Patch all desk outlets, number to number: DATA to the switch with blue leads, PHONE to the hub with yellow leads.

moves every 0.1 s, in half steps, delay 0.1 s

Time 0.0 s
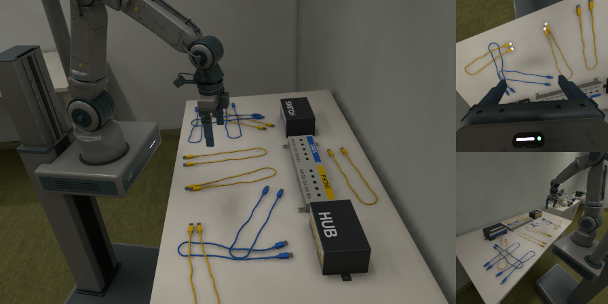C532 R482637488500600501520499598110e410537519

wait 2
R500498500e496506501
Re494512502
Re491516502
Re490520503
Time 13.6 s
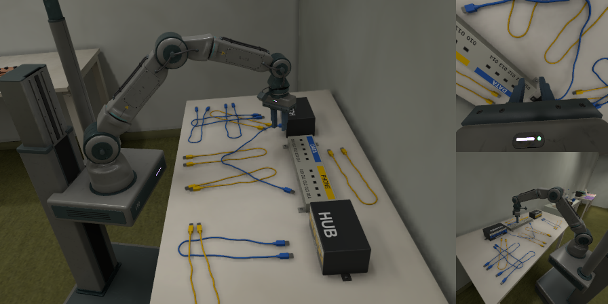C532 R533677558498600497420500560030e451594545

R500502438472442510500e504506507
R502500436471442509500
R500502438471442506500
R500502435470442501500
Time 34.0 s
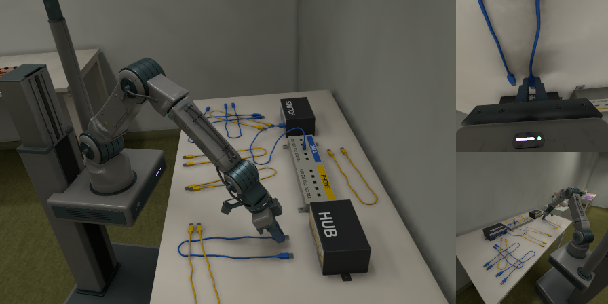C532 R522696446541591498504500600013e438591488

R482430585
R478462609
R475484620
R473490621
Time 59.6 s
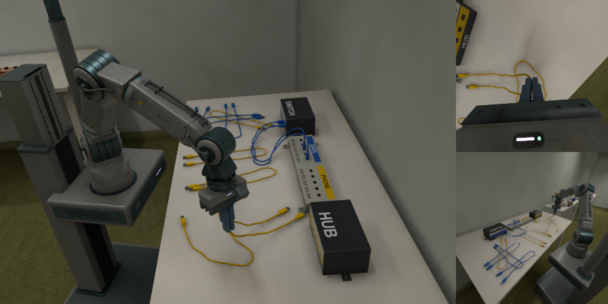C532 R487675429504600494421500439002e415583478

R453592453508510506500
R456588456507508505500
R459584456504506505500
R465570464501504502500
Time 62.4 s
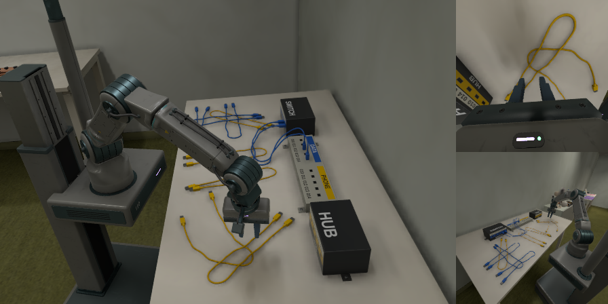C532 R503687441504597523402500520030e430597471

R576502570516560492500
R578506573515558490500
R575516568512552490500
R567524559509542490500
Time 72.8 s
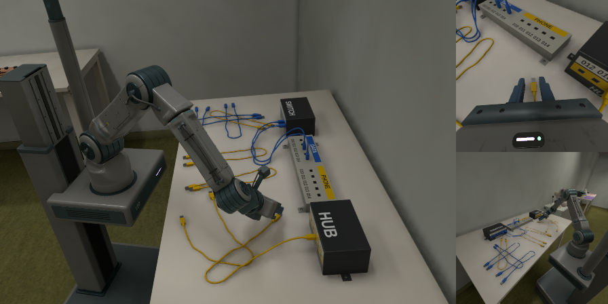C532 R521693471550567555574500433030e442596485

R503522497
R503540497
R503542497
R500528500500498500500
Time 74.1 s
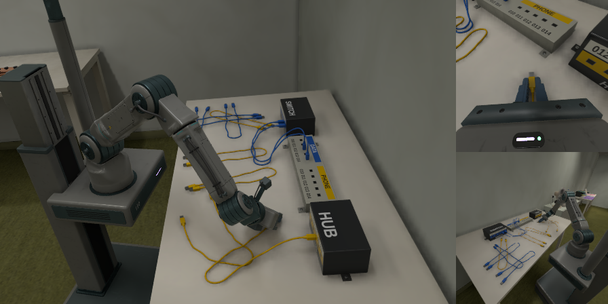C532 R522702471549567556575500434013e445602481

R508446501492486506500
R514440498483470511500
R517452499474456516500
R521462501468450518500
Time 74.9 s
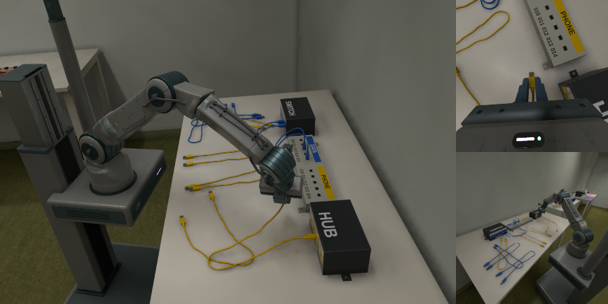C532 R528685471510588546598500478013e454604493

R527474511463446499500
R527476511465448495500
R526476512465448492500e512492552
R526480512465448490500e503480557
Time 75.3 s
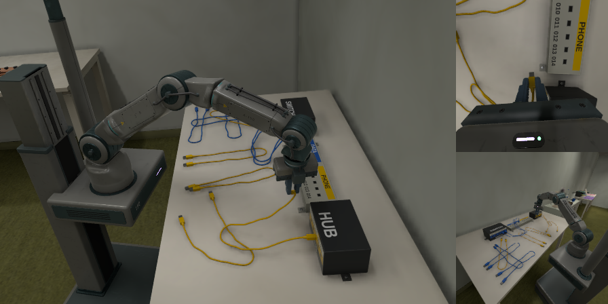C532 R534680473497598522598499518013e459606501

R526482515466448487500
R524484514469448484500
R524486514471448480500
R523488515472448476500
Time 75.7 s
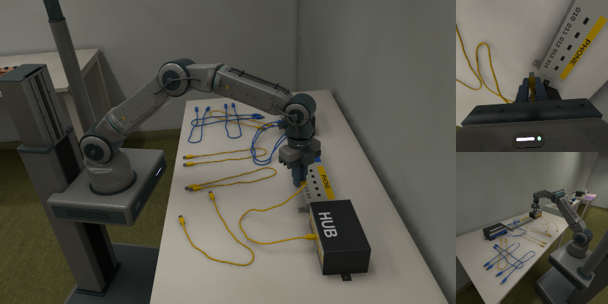C532 R540676476503600496584500555013e458601513

R521488516475448474500
R523492515478448474500
R523494515481448471500
R523494515483448467500
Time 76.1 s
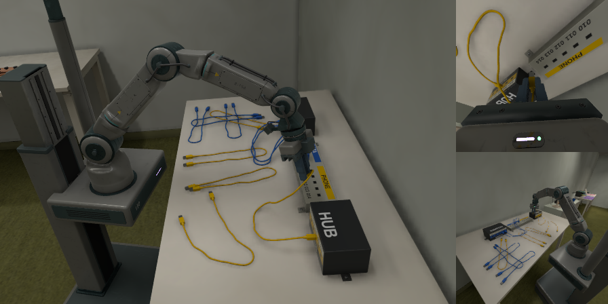C532 R545674480526595483556500583013e450591518

R524496514488448466500
R526502512490446466500
R527510511493448467500
R527524511497460471500
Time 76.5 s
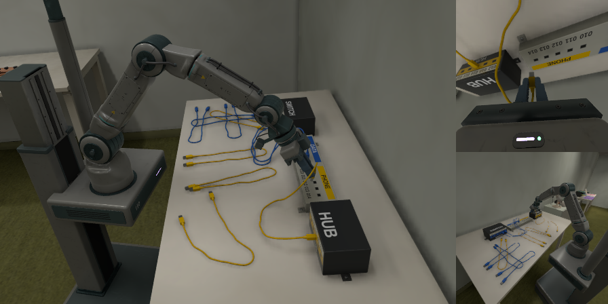C532 R550673483554584489520500598013e442585511

R526542510500474482500
R518548506501486492500
R507542502
R501524502
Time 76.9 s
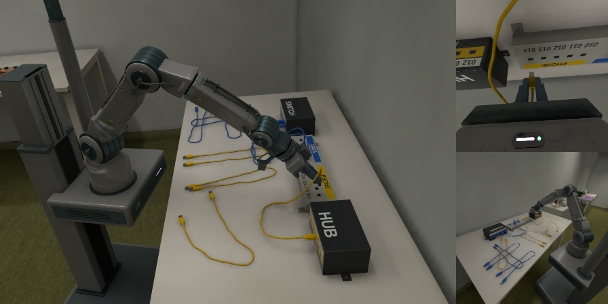C532 R555681484567575501499500600013e441590496

R500510500
hold
R499500498
hold
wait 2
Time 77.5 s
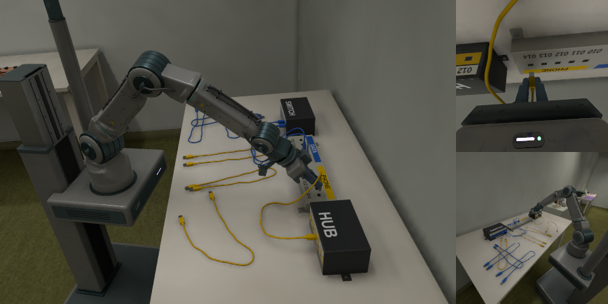C532 R555684485567574501498500600013e443591494

R500506500498500494500
R500514500495502488500
R499518498496502485500
R500516500497502487500
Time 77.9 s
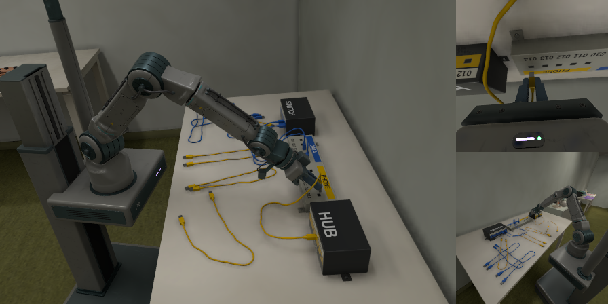C532 R555686485571571499499502600013e442592493

R500516500
R500518500
R500524500
R499528498500500503500
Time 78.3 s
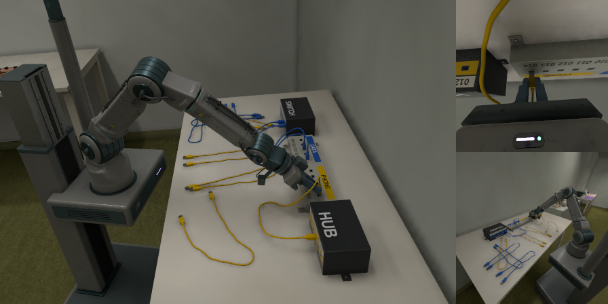C532 R555689484574567498500503600013e443594490

R500532500
hold
hold
R500514500501498507500
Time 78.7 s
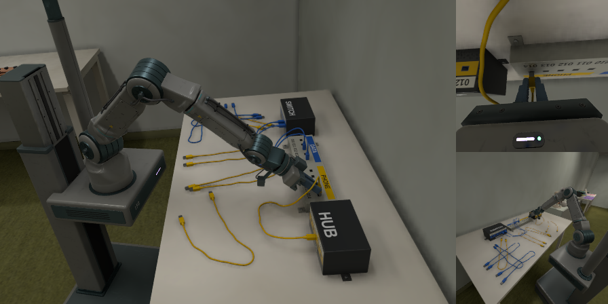C532 R555689484576565497500503600013e443595489

R499498498
R497494500500500516500
R497492500499502521500
R498498501
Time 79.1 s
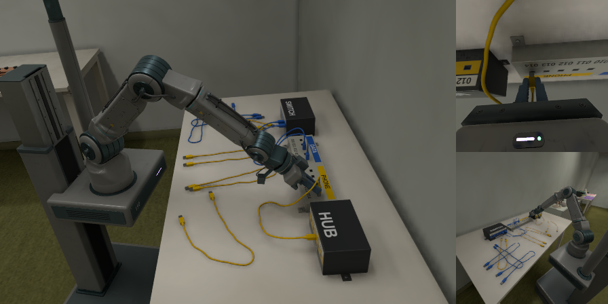C532 R555688484570571498500503600013e443593491

R499508498499502506500
R497520497
R501526502500500503500
R499522498
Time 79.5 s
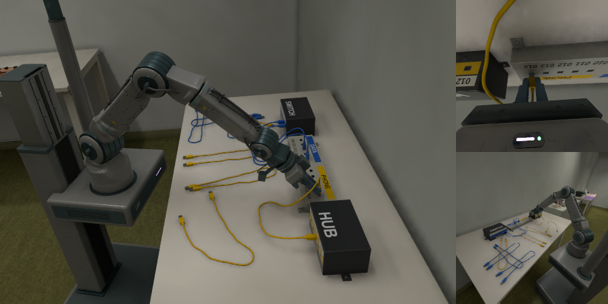C532 R555690485567574497500504600013e445593496

hold
R499514498
hold
R499516498501500504500
R500524497500500510500
R500532497502500514500
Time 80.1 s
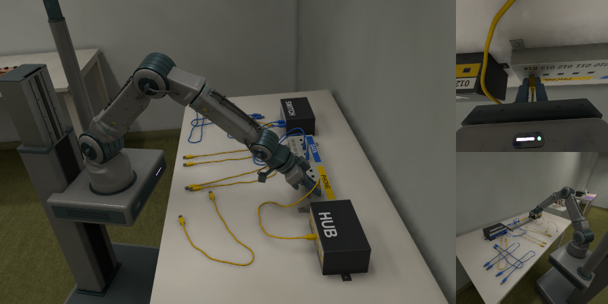C532 R555690485567574498500503600013e446594496

R500538497502502514500
R499544498500502513500
R499550498
R499550498500500510500
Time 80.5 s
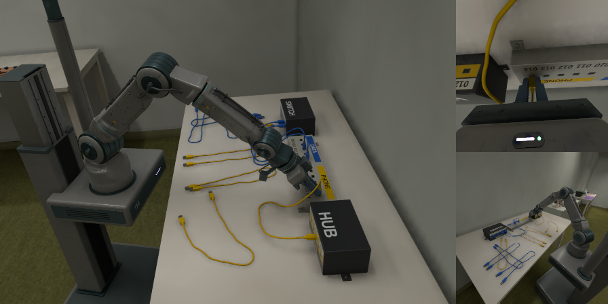C532 R555692485563577497500503600013e448594498

R499548498
R500544500
R500524500501500507500
R499506498501500502500
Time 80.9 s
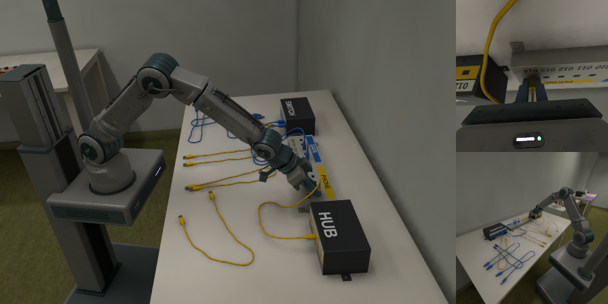C532 R555692485563577497500503600013e448595498

R499502498
hold
hold
R500500500498500501510
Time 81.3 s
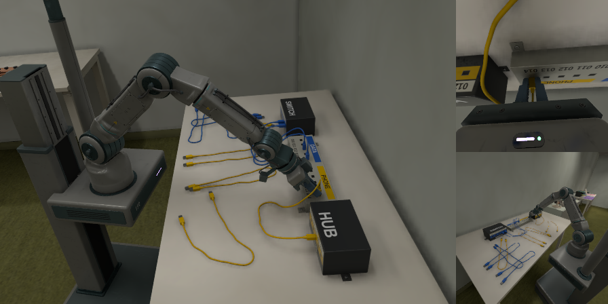C532 R555692485563577498500503600013e447594498

hold
R500500500500500500500
hold
R487486500
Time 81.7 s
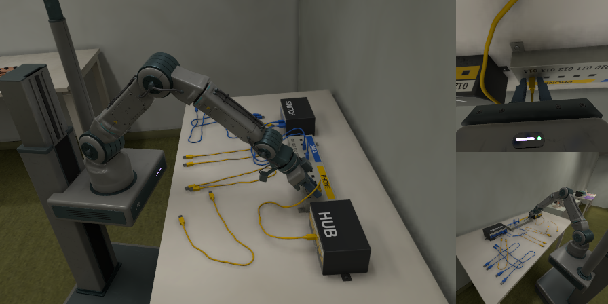C532 R555692485563578498500503600023e447594498

R468462503
R451432504500494500500
R441412504500482503500
R433416507501468507507
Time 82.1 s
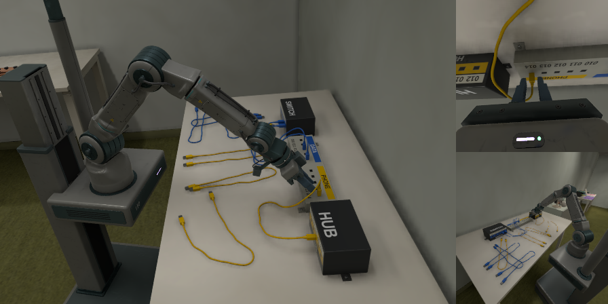C532 R549684485563577499499503600023e440588498

R422434513500452510500
R416460518499442508500
R413488520499438508500e442494452
R413508520498438510500e457502458
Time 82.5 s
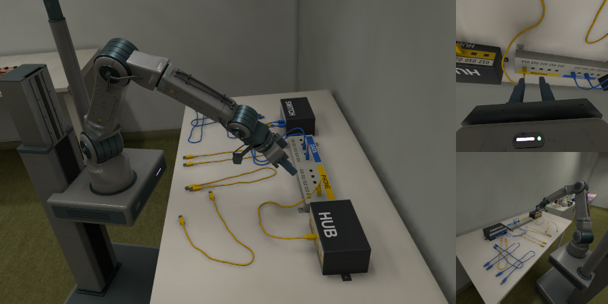C532 R533670487557581517467503594030e423580489

R417518519498436510500e468508462
R419520518496436508500e476510465
R420518520496438508500e480508470
R419518518494438508500
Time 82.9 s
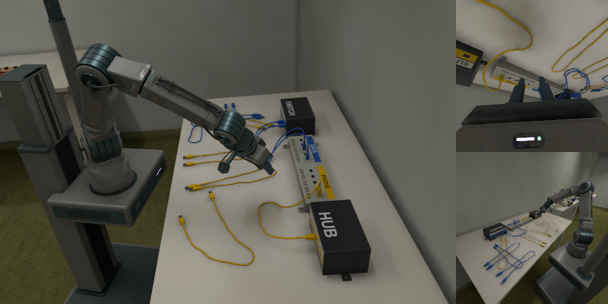C532 R515672491539584537428502570030e415581482

R420520517494438508500
R419520518492440506500
R419520518494440505500
R414526519493440504500
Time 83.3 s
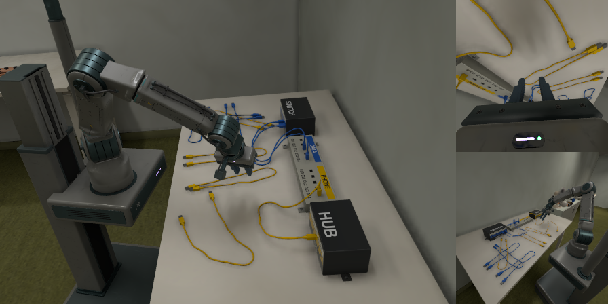C532 R497676495516588545405502531030e411582478

R413538517493440504500
R420548517491444502500
R435556515493452501500
R452554511496466501500
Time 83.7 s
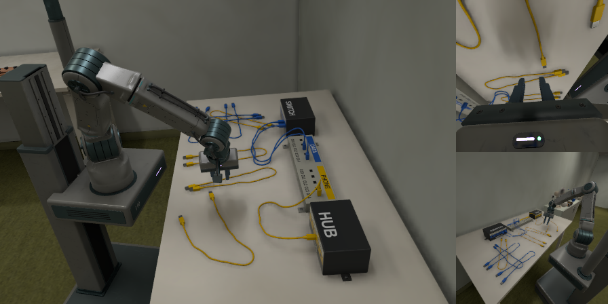C532 R479684499495591542401501488030e409581477

R468544506498484501500
R483530504500494500500
hold
R500502500
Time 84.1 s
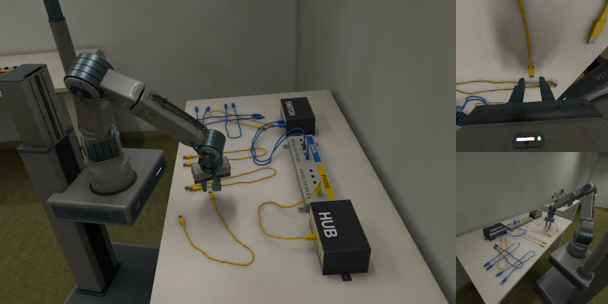C532 R472693501489591539404500471030e410584475

hold
hold
hold
R501520502500504500500
R504540505498508501500
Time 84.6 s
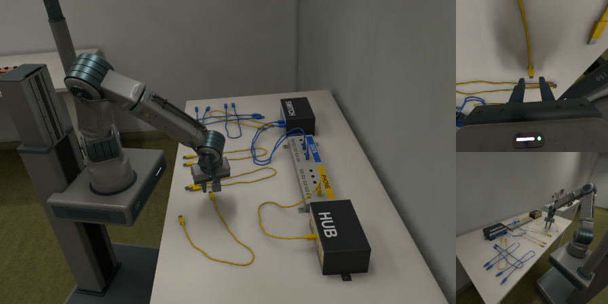C532 R472694501489591539404500471030e410584475

R504540505
R501528502
R498518501
R499512498
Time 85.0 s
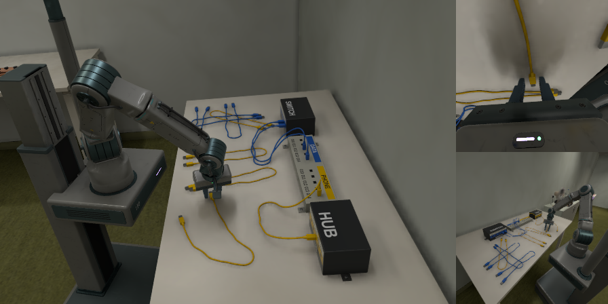C532 R472701502489592539403500475030e414587472

hold
R499504498500500500470
hold
R499504498
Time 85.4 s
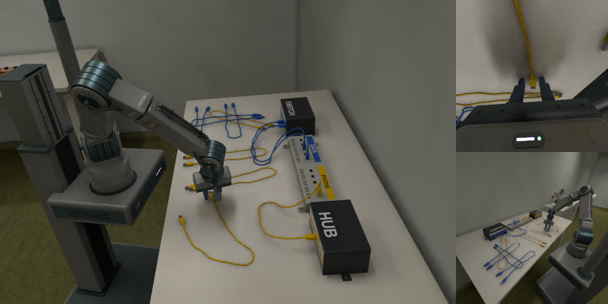C532 R472702502490592539403500475027e415588472

hold
R499498496501502502500
R507472486501504502500
R516440476500510500500
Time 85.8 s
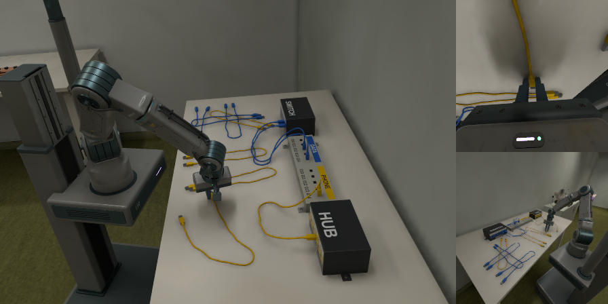C532 R472702502490591539403500475013e415588471

R531420459500524500500
R544420440500540500500
R555438423500550500500
R562458412500556500500
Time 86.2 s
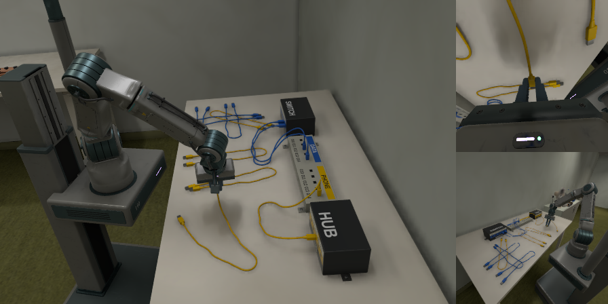C532 R479687493497591540400500492013e409583475

R567478408500560500500
R568488410499562498500
R568492413499562498500
R565492415499562498500
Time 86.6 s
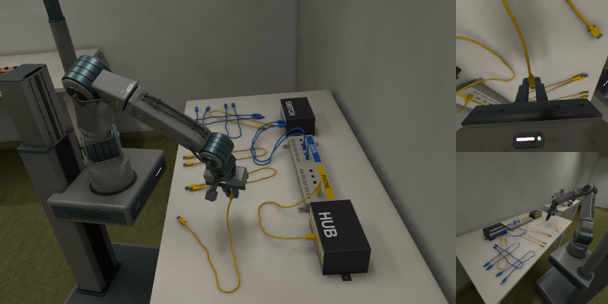C532 R492681473514591538407499536013e410585473

R566494417499564498500
R567492421499564498500
R569492420497564500500
R572492417497564500500
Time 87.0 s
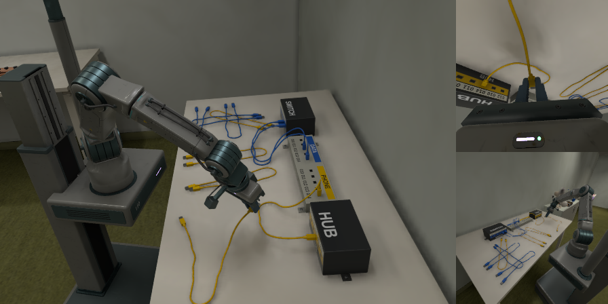C532 R507679455530591528433499574013e416588471

R576490416499562498500
R578494415499558498500
R579506416499554498500
R574522423499548498500
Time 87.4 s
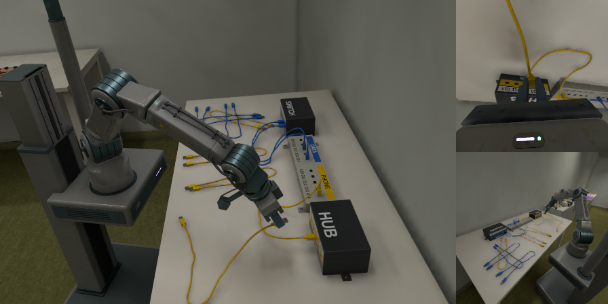C532 R523678437539591512473499596013e427595471

R555546444497534500500
R530566467497518500500
R511564485499508498500
R503550495
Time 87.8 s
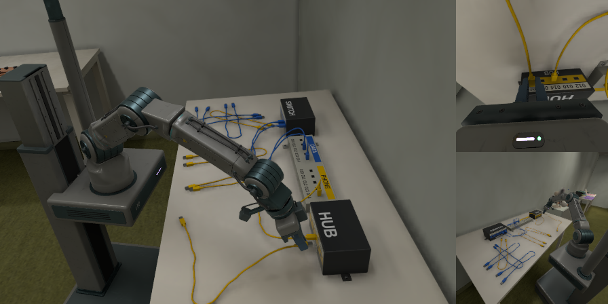C532 R534687425540592501499500600013e439607469

R500526500
hold
hold
hold
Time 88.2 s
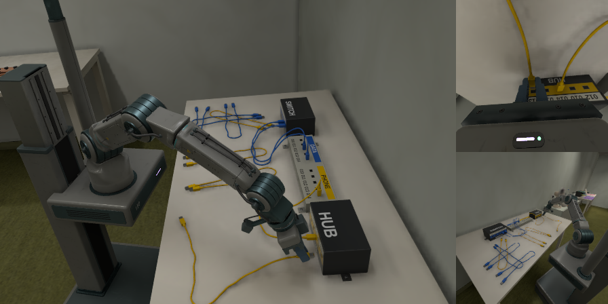C532 R535694424541591500500500600013e441610468

hold
R510498500498498507500
R518498500497498513500
R523500502
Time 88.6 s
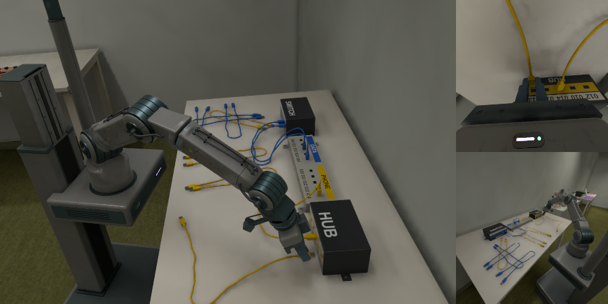C532 R536693424538593500499500600013e442611468

R520500502
R521498501
R523500502500498497500
R518498503
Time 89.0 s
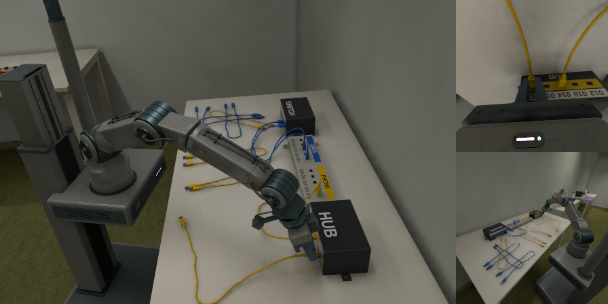C532 R540693424535594500499501600013e447616470

R514498504499500496500
hold
hold
R519498505501500494500
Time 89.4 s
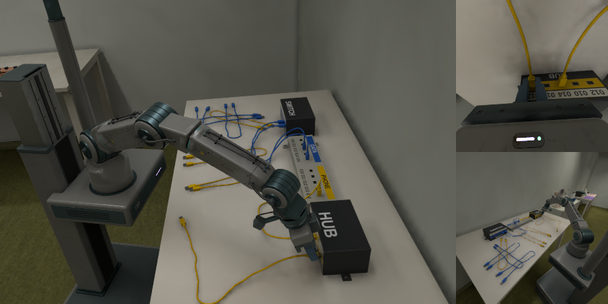C532 R540693424535594500499501600013e447617470

R526500507499500493500
R533500509500498490500
R537500511498498488500
R540500511
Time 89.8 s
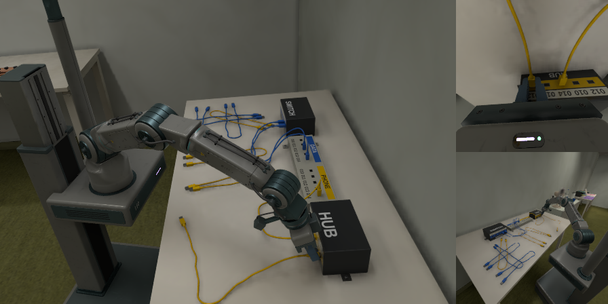C532 R541694424537593500499500600013e448618470

R540500511500500490500
R539498512
R533498512
R518498509499498496500
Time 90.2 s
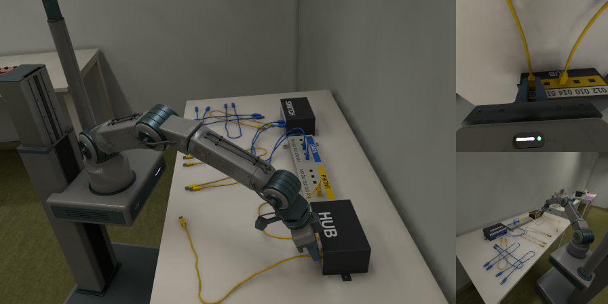C532 R542694424537593500499500600013e448619470

R504496505500498500500
R501496504
R501496504500498500500
R502496506
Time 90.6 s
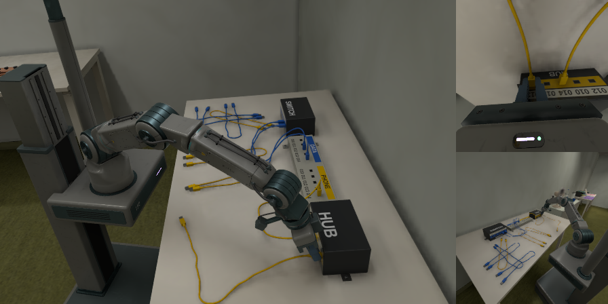C532 R542694424537593500499501600013e448617470

R502496506500500500500
R501496504
hold
R500498500500500500500 B500500500
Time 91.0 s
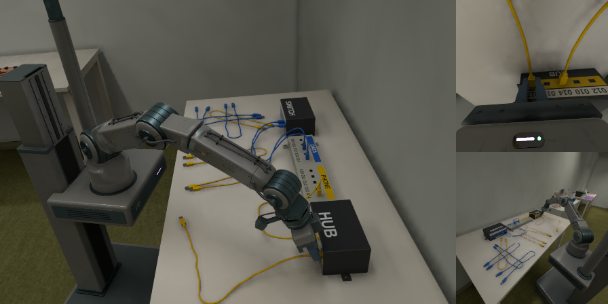C532 R542694424537593500499501600013e448617470

hold
hold
hold
R500500500 B500500500
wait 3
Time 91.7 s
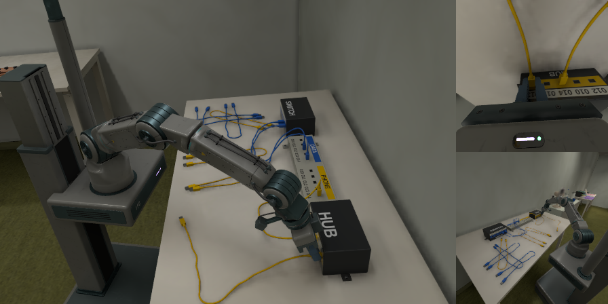C532 R542694424537593500499501600013e448617470

R501500502500500500510
hold
hold
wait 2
R488480502
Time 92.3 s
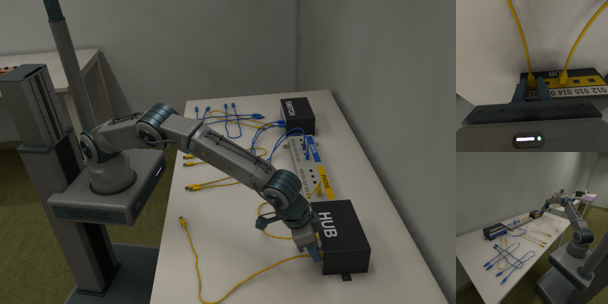C532 R542694424537593500499500600023e448617470

R474450503
R445432515499504506500
R415440532500512516507
R396458550502524524500
